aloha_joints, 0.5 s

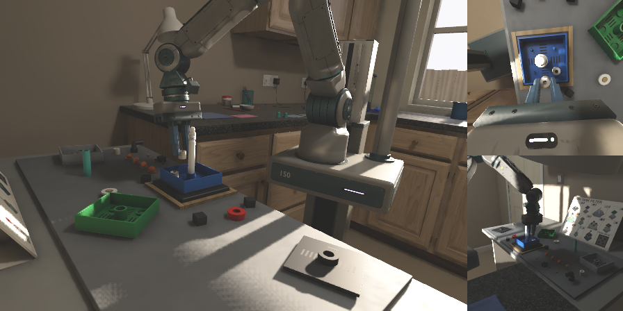R joints 7 31 -41 112 37 57 35, 431 -246 106, 6 21 -98, 97 -25 0, 19. Torso joints 476. Camera 965 258 295, -81 -53 -26, -56 83 7
[0.128, 0.542, -0.707, 1.947, 0.651, 0.996, 0.614, 0.17, 0.476]

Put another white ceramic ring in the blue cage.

[0.120, 0.523, -0.690, 2.069, 0.678, 0.899, 0.563, 0.13, 0.476]
